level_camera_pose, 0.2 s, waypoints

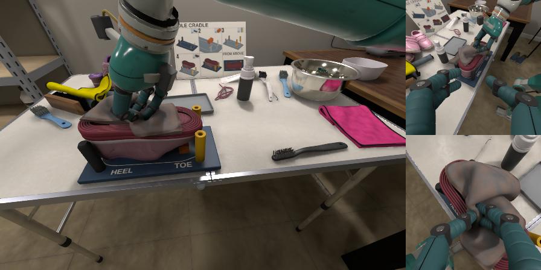R -126 164 242, -42 88 22, 46 0 89, 0, tips 0 -1 145, 12 11 150, -12 16 143. L -334 22 138, 69 58 45, 54 1 -84, 40, tips 0 29 146, 12 -28 147, -12 -28 146. Base. Head -6 41. Camera 296, 0 66 75, 100 0 0
R469541310458588522546500589000t500500500i500500500m500500500 L416506284569558545554501416040t500500500i500500500m500500500 B500500500 E500500

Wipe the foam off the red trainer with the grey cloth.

R477542312459588522546500589001t500522486i500472486m500496499 L416506284568558545554501416040
